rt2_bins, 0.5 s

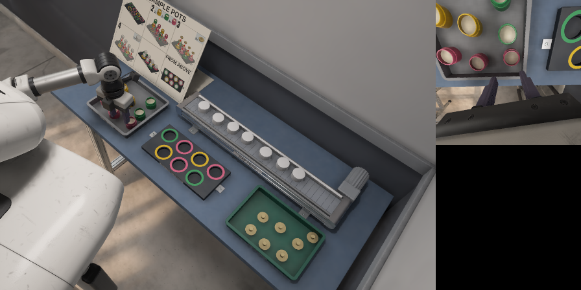R 602 130 77, 0 0 -100, -8 -100 0, 46. Base. Camera 39 -418 1004, 54 18 -82, 42 -91 8

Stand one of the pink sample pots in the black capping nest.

0 133 125 124 128 128 193 148 128 128 128
